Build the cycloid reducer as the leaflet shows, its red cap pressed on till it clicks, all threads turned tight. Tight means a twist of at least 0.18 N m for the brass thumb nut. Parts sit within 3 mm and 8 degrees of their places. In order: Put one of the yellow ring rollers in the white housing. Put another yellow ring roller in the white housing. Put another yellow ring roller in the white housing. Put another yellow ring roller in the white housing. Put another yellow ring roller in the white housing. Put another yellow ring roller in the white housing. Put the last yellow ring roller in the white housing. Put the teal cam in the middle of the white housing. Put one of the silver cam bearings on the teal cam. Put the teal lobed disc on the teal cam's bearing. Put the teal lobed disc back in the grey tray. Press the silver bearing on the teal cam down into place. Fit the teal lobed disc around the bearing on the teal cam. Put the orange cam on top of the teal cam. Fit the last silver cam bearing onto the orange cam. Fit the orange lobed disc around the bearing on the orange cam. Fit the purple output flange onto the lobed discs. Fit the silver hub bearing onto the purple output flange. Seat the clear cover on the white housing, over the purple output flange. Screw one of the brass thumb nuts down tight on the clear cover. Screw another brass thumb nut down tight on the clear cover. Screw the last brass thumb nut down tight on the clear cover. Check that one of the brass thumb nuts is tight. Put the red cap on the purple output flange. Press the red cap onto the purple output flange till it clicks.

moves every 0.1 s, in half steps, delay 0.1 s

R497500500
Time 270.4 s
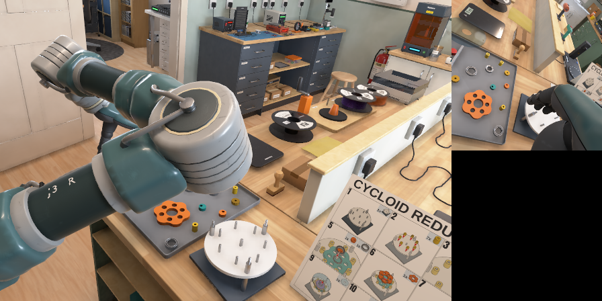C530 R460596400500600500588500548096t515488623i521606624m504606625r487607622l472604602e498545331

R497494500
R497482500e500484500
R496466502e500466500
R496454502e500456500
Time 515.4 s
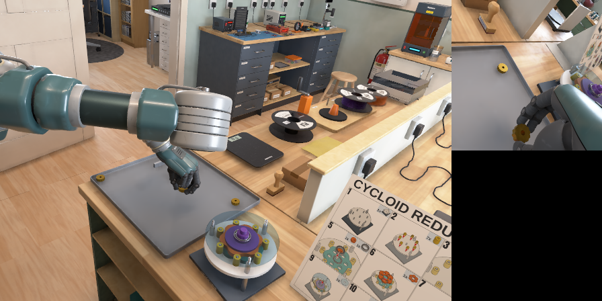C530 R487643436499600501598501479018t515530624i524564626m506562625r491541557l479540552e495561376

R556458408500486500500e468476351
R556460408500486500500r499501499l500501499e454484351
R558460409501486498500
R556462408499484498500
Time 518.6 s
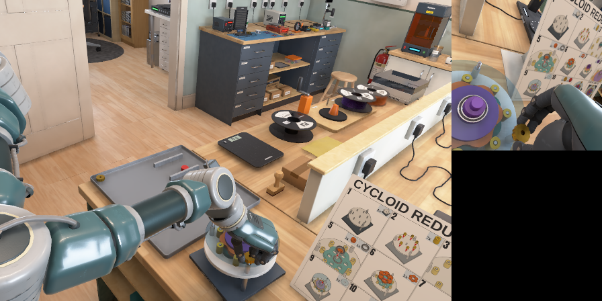C530 R528633372501600503599498515018t515530625i524564626m506562625r490543556l478542551e452569303

R498500501500510500500
R498500501500522500500
R498500501500542500500
R498500501500562500500
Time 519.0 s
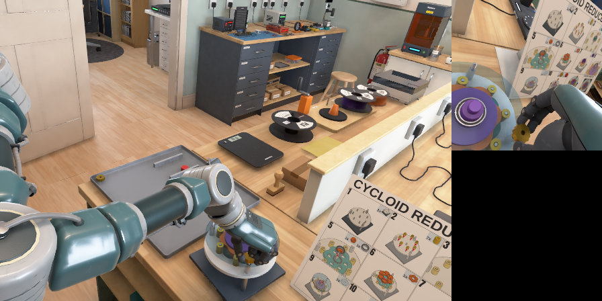C530 R528634372501600503600498505018t514530625i524564626m506562625r490543556l478542551e453569303

R498498501498588499500e572470546
R498498501498608499500t503516495i498489497
R499500502498620499500t502515495m500497499
R501498502500624500500t503518494i498488496m500496498
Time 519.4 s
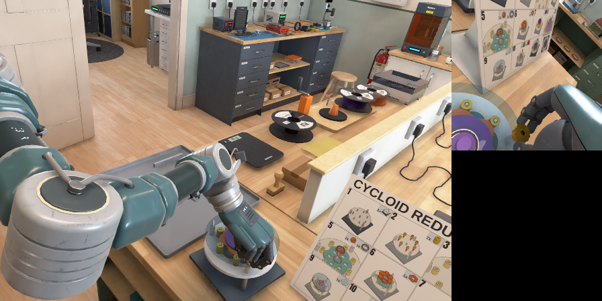C530 R528634372503600502582499443018t514530625i524563626m506562624r490543556l478542551e466564312

R502498501500624500500t504520493m500495498
R500498500498624499500t505523493i498488496m500494498
R500496500498624499500t506523492
R500496500500624500500t507523492
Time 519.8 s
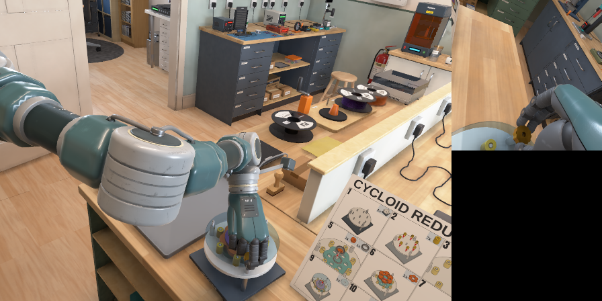C530 R528634373504600498509498400017t512530624i524562625m506562625r490543556l478542551e482558331

R501498498502624501500m500493497e527496558
R501496498502624501500
R502496499501624498500
R501498498501624498500t509522493m500492497
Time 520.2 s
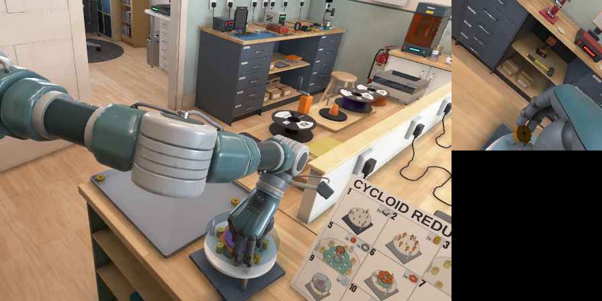C530 R528634373501600496430498429017t512531624i524562625m506563625r490543556l478542551e488557343

R501498496502624499500
R501498496502626499500e490506476
R502498494503626497500
R502498494501624496500t506520493i497486495m500491496
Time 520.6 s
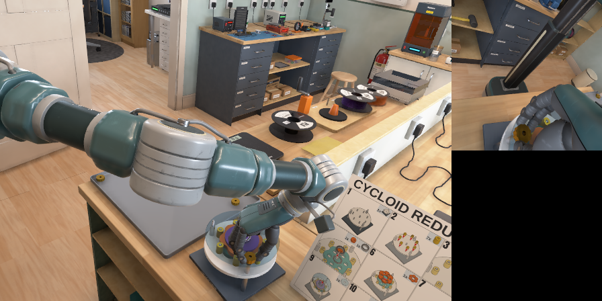C530 R529634373497600496400498508017t514531624i525563626m506563625r490543556l478542551e488560342

R500498494503624497500
R500500494502626499500
R500500494502626499500
R498500493501622498500
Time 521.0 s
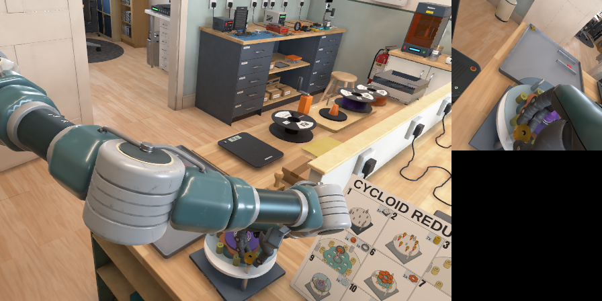C530 R529634373495600499442498581017t515531624i524564626m506563625r490543556l478542551e480560327

R498498493501604496500
R497498495501582496500
R499500496501556496500
R499498496503536497500
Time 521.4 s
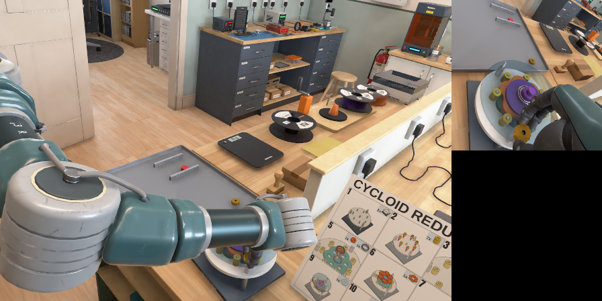C530 R529634373496600501505499600017t516531624i524564626m506563625r490543556l478542551e465560311

R499498496501518498500
hold
R499500498501502498500
hold
